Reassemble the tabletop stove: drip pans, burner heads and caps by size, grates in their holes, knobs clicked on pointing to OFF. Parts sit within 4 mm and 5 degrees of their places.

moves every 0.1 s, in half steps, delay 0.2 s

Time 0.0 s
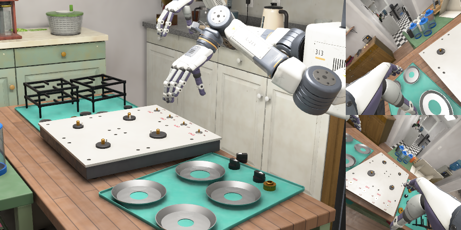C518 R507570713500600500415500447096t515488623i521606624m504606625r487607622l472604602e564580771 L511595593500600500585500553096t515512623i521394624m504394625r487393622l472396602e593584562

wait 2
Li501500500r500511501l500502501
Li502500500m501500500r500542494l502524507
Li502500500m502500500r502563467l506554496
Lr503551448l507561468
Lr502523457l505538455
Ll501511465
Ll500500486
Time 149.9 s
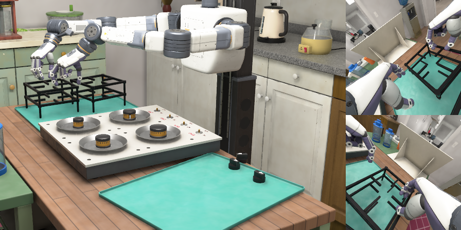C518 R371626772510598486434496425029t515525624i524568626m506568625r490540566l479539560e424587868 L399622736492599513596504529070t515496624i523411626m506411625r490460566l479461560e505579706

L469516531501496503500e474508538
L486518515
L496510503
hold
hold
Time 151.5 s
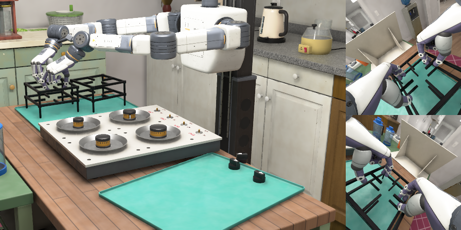C518 R371631772510598485434495425008t515534625i524556626m506558625r490540566l479539560e424590868 L387631748489598514594505534052t515486624i523418626m506422625r490460566l479461560e494583721

Rt500509497i498493498m500497498 Lt500496500i500505500m500505500
Rt502524491i497487496m499492495r500501498l500500498 Lt500496500i500506500m500505500
Rt505536483i496481493m499487491r500500497 L500500500t500496500i500506500m500505500
Rt505537481i496480491m499485491r500500497l501500497 Lt500496500i500506500m500505500
Ri495479490m500485491r500500497 Lt500496500i500506500m500505500
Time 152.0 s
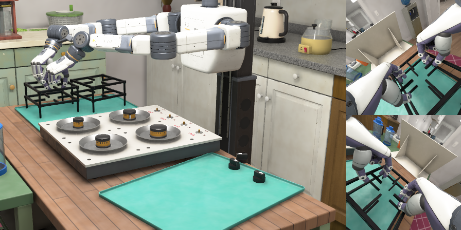C518 R371632772510598485434495425002t515536624i524556625m506552624r490540566l479539559e424590868 L387631748489598514594505534038t515480624i523425626m506430625r490460566l479461560e494583720

Rr500500497l501500497 Lt500496500i500507500m500505500
Ri496479490r500500497 Lt500495500i500507500m500505500
Rt503536481r500500497l500500498 Lt500495500i500507500m500505500
Rr500500497l500500498 Lt500495500i500507500m500505500
Lt499500500i500507500m500505500
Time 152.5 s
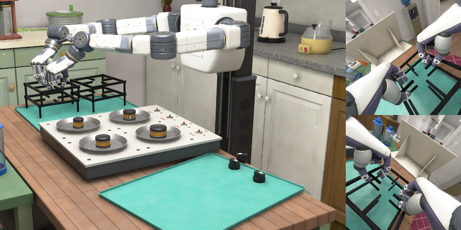C518 R371632772510598485434495425000t516538624i525555626m506551624r491540561l479539555e424590868 L387631748489598514594505534023t515475624i523436626m506438626r490460566l479461560e494583720

Rr499501498l500501498 Lt500501500i500507500m500505500
Li500507500m500506500
Li500506499m500506500
Lt501488497i499506497m500504497l500500499
Rm499486491r500502499l500501499 Lt502474492i497511495m500509494r500500498l500500497
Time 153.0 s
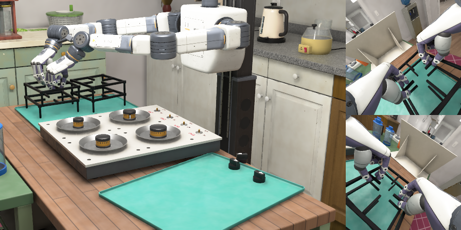C518 R371632772510598485434495425001t516538624i525555626m506552624r490540557l479540552e424590868 L387631748489598514594505534013t515473625i524446626m506446626r490460566l479461560e494583720

Lt503463485i496514492m499512491r500500497l501500497
Lt504464484i496517491m499511493r500500497
Lt503465483i494520490m499510494r500500497l501499498
Lr500500497l501500498
Li495520489m500510494l500500498
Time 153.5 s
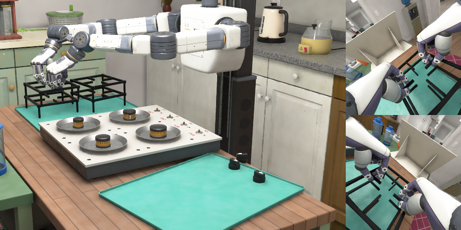C518 R371632772510598485434495425000t516538624i525555626m505551624r490542556l478541551e424590868 L387631747490598514594505534001t517467624i525449625m506454621r490460563l479461557e494583720

Li494521489r500500497l500500498
hold
Lr500499497l500499498
hold
R502494501 L499494502
R502486501 L499486502t502466484r499499499l500499499
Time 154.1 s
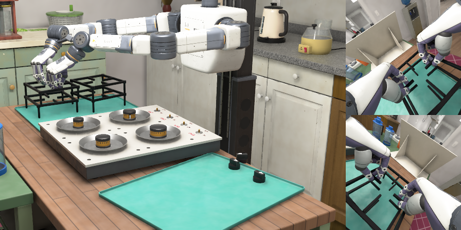C518 R371632772510598485434495425000t516538624i525555626m505551624r490542556l478541551e424590868 L387631747489598514594505534001t516467624i524449625m505454622r490460558l479460553e494583720

R501466498500500500500i494478489m500487492r500501499 L502468501
R504446497 L504446500
R516432490 L514430489r500498499l500500499
R532424476500500500500t502536480m498488493 L531426478500502500500e524456465
R552434459e498466486 L551436461
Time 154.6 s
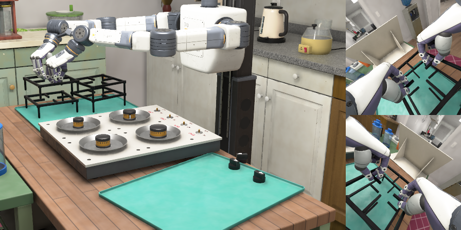C518 R371624772510598485434495425001t516537624i524555626m507551624r490543556l478541551e424587868 L387624747489598514594505534001t516467624i524449625m505454622r490459557l478458552e494581720

R571454444500502500500e497468479 L568454445
R583474434 L581474433500502500500
R586488432 L584488431
R585494433500500500500 L584496432501504498500
R587498434 L585500433
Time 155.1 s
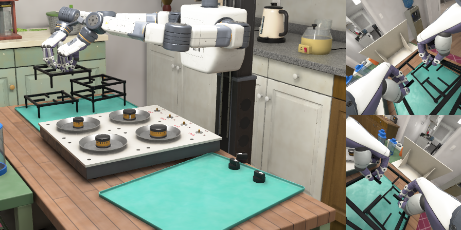C518 R388612758510598485433495426000t515538624i524555626m504551624r490543556l478541551e424580863 L404611734489598514594506533001t516467624i524449625m505454622r490457556l478459551e507573705

R587498434500500500500 L585500433e590504442
R587498434 L586498432e591504449
R586496432500500500500 L586498432500502500500e594502456
R585498433 L584500432
R585498433500500500500e516490434 L584498431501504498500
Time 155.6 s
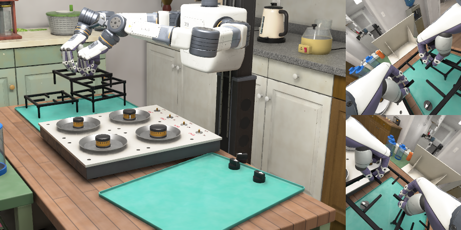C518 R411611740509598485432495427000t515538624i524555626m504551624r490543556l478541551e424578850 L426611716489598514595506532001t516467624i524449625m505454622r490457556l478459551e530575688

R587498434e520484429 L584498431t501466484i494521488
R587498434500500500500 L586498432
R587498434t502535481i495477488m501487493 L586498432500502500500
R584502432500500500500 L584502432
R583510434e540498421 L583510434
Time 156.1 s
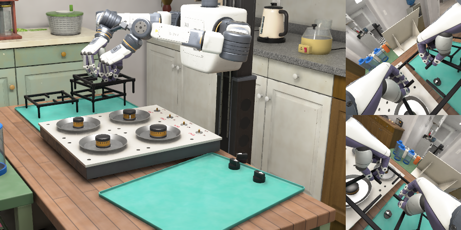C518 R434612722509598485431495428000t515538624i524555626m504551624r490543556l478541551e429576831 L449611697490598515595505531001t516467624i524449625m505454622r490457556l478459551e555576680

R577526440500500500500e541502429 L576526438500502500500
R568544449m499488493 L566542448500504500500
R550556463 L548556462
R529560479500500500500 L528560476
R512552490 L513552491
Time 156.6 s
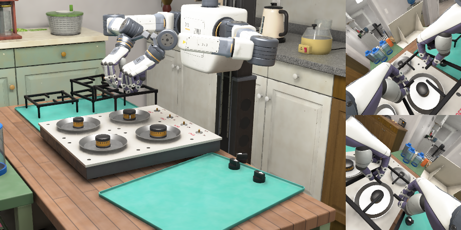C518 R454619706509598485431495428001t515538624i523555626m506552624r490543556l478541551e439577812 L469619681490598515595506529001t516467624i524449625m505454622r490457556l478459551e578580680

R504534497 L505534498
R502516501 L502516501
L502506501
R501500503
Lt500467484i494522488
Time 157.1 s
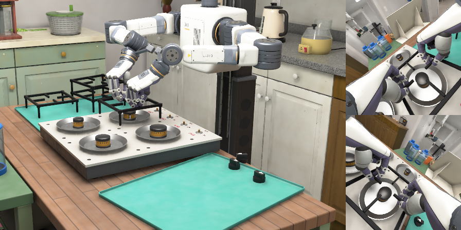C518 R457629703509598485430495428001t515538624i523555626m506552624r490543556l478541551e442584808 L472629678490598515596505529001t516467624i524449625m505454622r490457556l478459551e582583681

hold
hold
hold
L502496501
R499496502
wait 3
R501500503500502500500 L500498500500504500500
R502502501499506502500 L497500496500506500500
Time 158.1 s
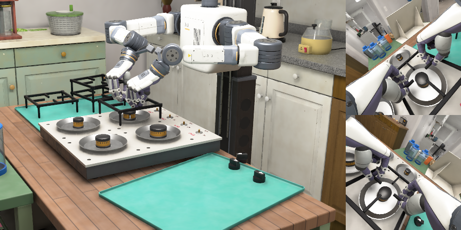C518 R457629703509598485431495428000t515538624i523555626m506552624r490543556l478541551e442584808 L472629679490598515596505529001t516467624i523449625m505454622r490457556l478459551e582583681

R502504501499506502500 L496502496500506500500
R500506500 L497506496
R499508502t501535482m499488494 L500508500
R499508502e499500502 L502508501498502499500
R499506502e499500502 L502508501
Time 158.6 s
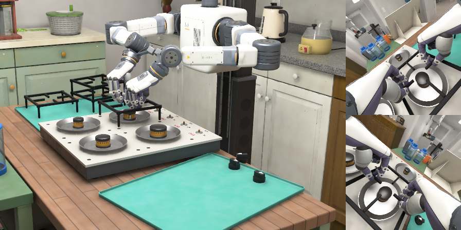C518 R457631703508598484428494431001t515538624i523555626m506552624r490543556l478541551e442585807 L471630678490598515596505526001t516467624i523449625m505454622r490457556l478459551e581583681

R499506502 L500508500
R502508501 L500508500t499467485
R500508500 L500508500
R499506502 L502506501
hold
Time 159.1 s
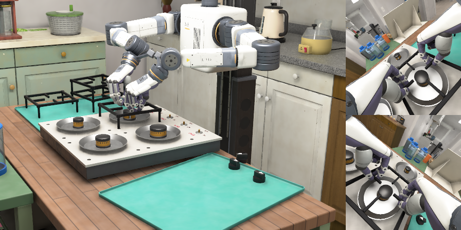C518 R457633703508598484428494431001t515538624i523555625m508552625r490543556l478541551e443586808 L471633678491598515597505526001t515467624i523449625m505453622r490457556l478459551e581583681

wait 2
R500504500t500528487i497483492m498491495 Lt499475491i496517492m500508495
R500500500t499510497i499494498m499497499 L501500498t499491498i499506498m500503499
R500494500t500499500i500501500m500501500 L501492498t500501500i500499500m500499500
R497484501t500497500i501503500m500503500 L498482499t500503500i500497500m500497500
R493464505t500496500i500505500m501505500 L493464505t500504499i500495499m500495499
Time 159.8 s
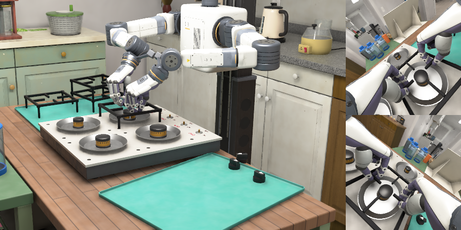C518 R457633703508598484428494431002t516537624i522555626m508552625r490543556l478541551e443586808 L471633678491598515597505526002t515468624i523448626m505453622r490457556l478459551e581584681

R487448513t499487499i500514499m500516499r500498504l500500503e487466512 L484450514t499511499i501483499m500482501r500502503l500501504
R464454531t499489500i501511500m500514500l500499503 L462456535t499507500i501485500m501482503r500502506l500501503e465486494
R437468549t499493500r500498507l501498506 L439468550500498500500t500502501r500501504l501502506e445482493
R419480562501498498500t500499500m498503501 L421480563m501495502r500500502l501500503e422486494
R414492568t500501500r500500504l500500503 L416494569m500498501r500500502l500499503e411494498
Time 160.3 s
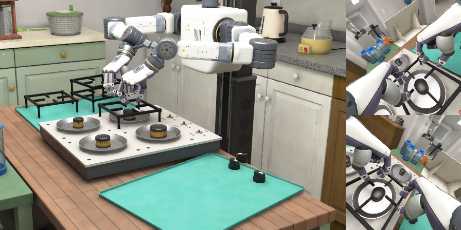C518 R451624708507598484428494431028t515524624i523568625m508567625r490541559l478541554e439581811 L465623683491598515597505525029t515478624i524432625m505435624r490459560l478460554e578582680

R412496568r500500502l500500502 L415496571500498500500t500499500l500500502
R414500568500498500500r500500502l500500502 L415498571m500499500r500500502l500500502
R414500568r500500502 L415500571r500500502
R413500570500498500500 L415502571500498500500r500500502l501500501
R411500569 L415502571r500500502e406496526
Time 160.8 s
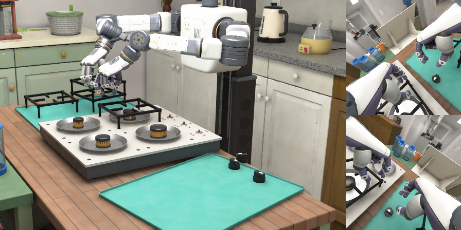C518 R428622726508598484429495430029t515525624i524569625m506569625r490541565l478539559e429580832 L443622701491598515596505527029t515475625i524431625m506432625r490459563l478460558e554580680

R413502570501498498500 L416500569l500501501e407494534
R413502570 L416500569500498500500r500501501l500501501e409496539
R414502568500498500500 L416502569r500501501e407498547
R414506568 L415506571499498502500e409500555
R414510568500498500500 L415510571e413506561
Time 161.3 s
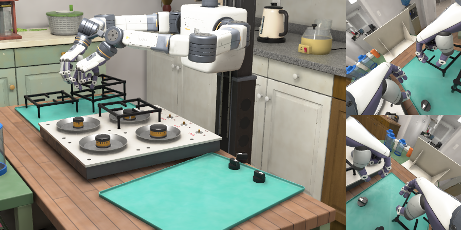C518 R404622745509598485430495428029t515525624i524569625m506569625r490541566l478539559e424582852 L420622720491598515596504528029t515475625i524431625m506431625r490460566l478461560e528580689

R414516568500498500500 L416516569502498501500e419508567
R415522567500498500500 L418522568e423510573
R422532561 L423532564499498502500e427514577
R429542556 L431544557
R447550543 L447550543
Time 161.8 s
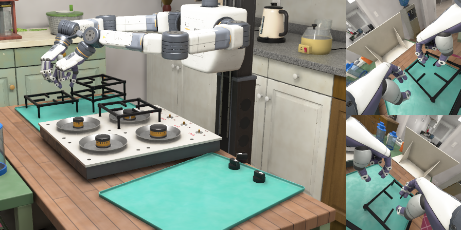C518 R381626764510598485432495427029t515525624i524569625m506569625r490541566l478539559e424585865 L397626739491598516595504530029t515475625i524431625m506431625r490460566l478461560e505581706

R463552528500498500500 L466552528500498500500
R482542513 L485542512
R496528504 L495528502
R501512498 L499514497
hold
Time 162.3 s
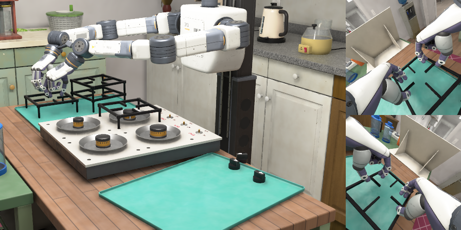C518 R370639772510598485433496426029t515525624i524569625m506569625r490541566l478539559e425591868 L387638748491598515595504531029t515475625i524431625m506431625r490460566l478461560e494587722

hold
hold
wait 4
R501506498t500505500i500495500m500495500 L499508497t500494500i500504500m500505500
R502514496 L500514496
R502520496t500505500i500495500m500495500e498500495 L499520497i500504500m500505500
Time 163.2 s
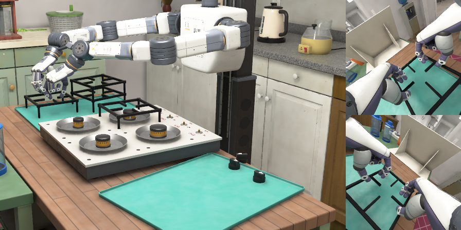C518 R371640772510598485433495426029t515525624i524569625m506569625r490541566l478539559e425592868 L387639748490598515595504531029t515475625i524431625m506431625r490460566l478461560e494588722

R499522497t500504500i500494500m500495500 L499522497t500495500i500504500m500505500
R501518498t500504500i500495500m500495500 L500520500t500495500i500504500m500505500
R500514500t500504500i500494500m500494500 L500514500t500495500i500504500m500505500
R500506500t500504500i500494500m500494500 Lt500495500i500504500m500505500
Rt500504500i500494500m500494500 L500502500t500495500i500504500m500505500
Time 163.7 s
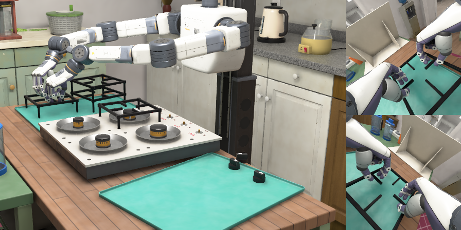C518 R371644771510598485433496426014t515532624i524560626m506561626r490541566l478539559e425593867 L386644747491598515595504531014t515467625i524437625m506439625r490460566l478461560e494591722

Rt500504500i500499500m500494500 Lt499500500i500504500m500505500
Rt500501500i499497499m500499500 Li500505500m500505500
Rt501515494i498490496m499494496r500500499l501500499 Lt500491497i499503499m500503498l500500499
Rt503529487i497483493m499489492r500500497l501500497 Lt503475490i498509496m500508495r500500498l501500498
Rt504532484i496482492m499487492 Lt505462481i497514493m499513491r500500497l501500497
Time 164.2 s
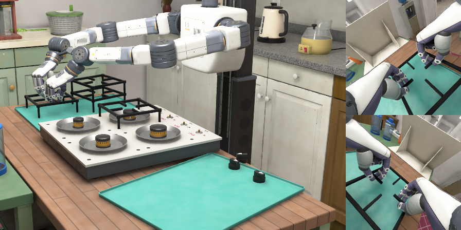C518 R371645771510598485432495426005t515535625i524557626m506553626r490541566l478539559e425593867 L386645747490598515595505531005t515465625i524442626m506446626r490460566l478461560e494592722

Rt504534482i495480490m499487492r500500497 Lt505462479i497517492m498515490r500500497
Rt503535481i495479490m498487492r500500497l500500498 Lm498516490r500500497l501500497
R500500500m499486492l500500498 Lt504464480i495518492r500500497
Rr500500497l500501498 Lr500500497l501500498
Rt502528486i498483492m498490494r500500497l501501498 Lm498516491r500500497l500500498
